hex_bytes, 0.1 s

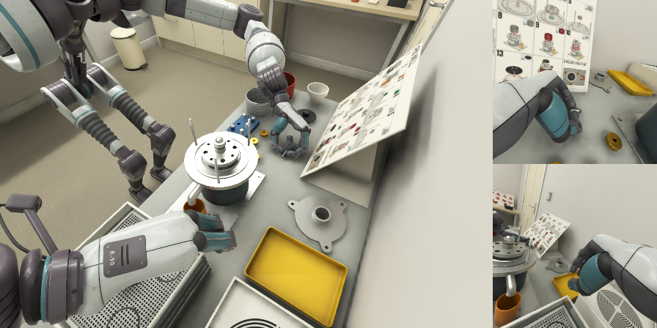R -63 360 135, 36 87 32, 89 -43 16, 15, tips 21 40 153, 30 76 154, 6 75 154. L 126 538 473, -26 70 -66, -90 7 43, 1, tips 25 -41 133, 27 -70 134, 9 -54 88. Base. Camera 540, 0 77 63, 100 -1 0

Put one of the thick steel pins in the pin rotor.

800800800800800800E028008008008008008008008008008187FE7E7800800800FFF80081B8097FC7F180A8007FF7F1800800800
